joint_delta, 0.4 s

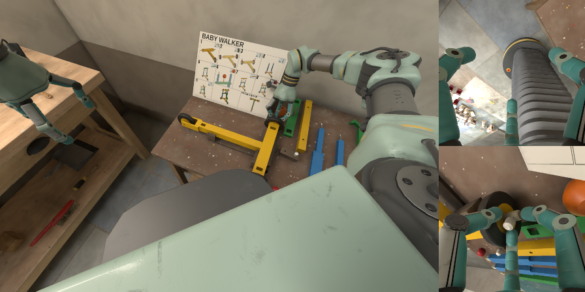R joints 79 57 -103 65 -100 96 -101, 462 -452 71, -25 23 -94, -27 -95 -16, 31, tips 0 -23 147, 20 11 146, -21 12 146. L joints 102 45 -81 108 -124 130 -35, 456 218 349, 0 0 -100, 60 -80 0, 104, tips 0 61 147, 52 -30 147, -52 -30 147. Torso joints 389. Base. Camera 90 -26 648, 48 -19 -86, -37 -93 0

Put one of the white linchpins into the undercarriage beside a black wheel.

R510501496491498513487503t500499500i501500500m497500501 L500500500500500500500501i500500500m500500500
